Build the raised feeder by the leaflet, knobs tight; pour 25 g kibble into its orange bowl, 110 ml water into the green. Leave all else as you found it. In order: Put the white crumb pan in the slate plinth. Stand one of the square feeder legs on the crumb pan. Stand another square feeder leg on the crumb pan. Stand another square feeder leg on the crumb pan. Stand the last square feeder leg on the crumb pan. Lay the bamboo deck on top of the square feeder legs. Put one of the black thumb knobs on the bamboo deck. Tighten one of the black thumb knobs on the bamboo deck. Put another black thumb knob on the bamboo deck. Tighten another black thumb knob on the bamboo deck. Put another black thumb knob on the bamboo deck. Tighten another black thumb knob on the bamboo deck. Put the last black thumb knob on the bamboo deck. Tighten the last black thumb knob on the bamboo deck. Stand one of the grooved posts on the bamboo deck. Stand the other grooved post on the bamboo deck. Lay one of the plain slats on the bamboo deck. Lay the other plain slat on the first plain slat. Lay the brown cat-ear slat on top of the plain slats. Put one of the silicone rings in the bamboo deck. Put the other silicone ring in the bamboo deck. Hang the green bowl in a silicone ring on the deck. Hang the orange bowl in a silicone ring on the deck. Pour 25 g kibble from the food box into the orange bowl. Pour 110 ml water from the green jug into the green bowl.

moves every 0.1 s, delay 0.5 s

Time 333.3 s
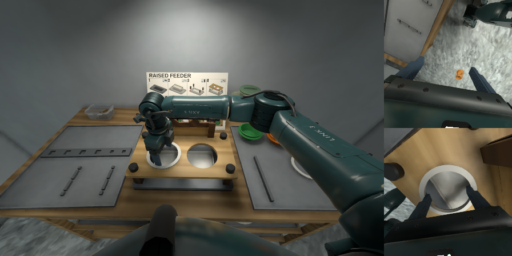C542 R476610332500600500528500596085e550553321 L393570264500600500533500406110e372546199 E490542

hold
hold
hold
hold
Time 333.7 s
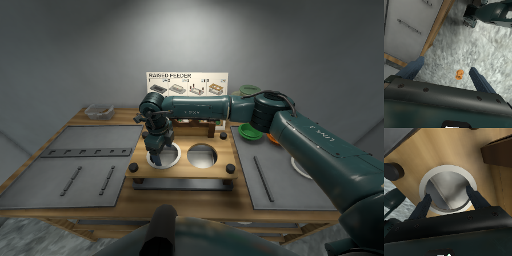C542 R476610332500600500528500596085e550553321 L393570264500600500533500406110e372546199 E490542

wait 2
E491500
E468500
E437500
E413500
E407500
E425500
hold
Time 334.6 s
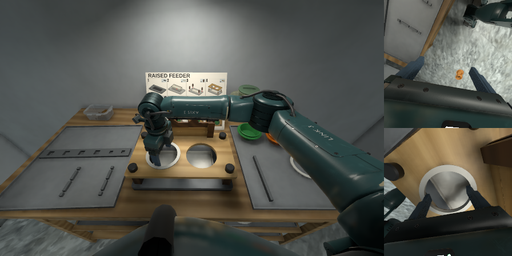C542 R472610331500600500524500597085e547553322 L392570260500600500537500407110e373546194 E488542

hold
hold
hold
hold
